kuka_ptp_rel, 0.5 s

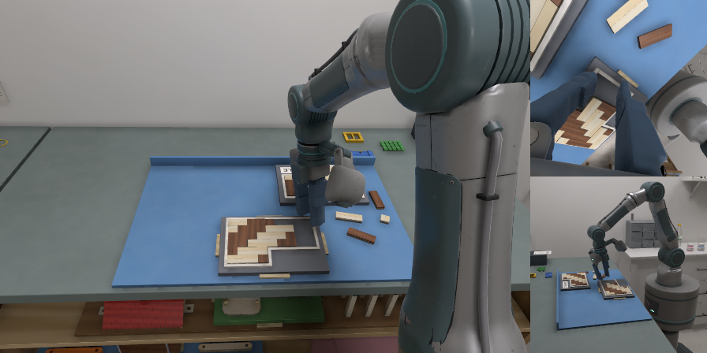R joints 4 18 111 -4 66 -102, 448 -45 61, -26 -4 -96, -95 -17 27, 35. Torso joints 29. Base. Camera -37 245 597, 75 -26 -61, -30 -95 4

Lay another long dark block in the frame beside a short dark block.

PTP_REL {A1 12.26, A2 -6.22, A3 9.51, A4 -6.72, A5 -11.58, A6 -36.73}
GRIP(63.9)
